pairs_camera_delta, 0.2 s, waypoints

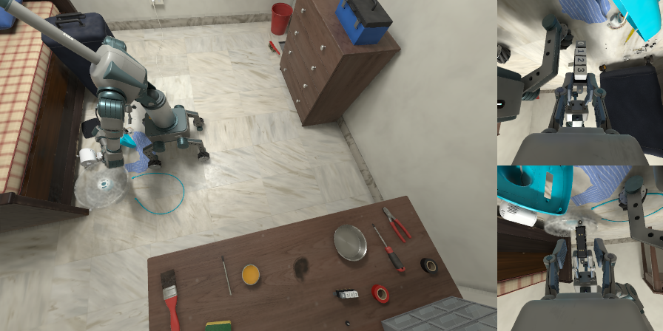R -1020 -365 1512, -20 92 33, 97 23 -3, 49. L -1033 -299 1468, 3 -31 95, -98 -18 -3, 23. Base. Camera 1640, 7 -37 -92

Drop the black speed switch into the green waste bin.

R: position x=+4 y=-9 z=-1 rotation rx=+0.4 ry=+3.6 rz=+2.4 | L: position x=-4 y=+39 z=-22 rotation rx=+0.1 ry=-4.6 rz=-6.8 grip=-22 | base forward=+0 left=+0 turn_left=+0.0
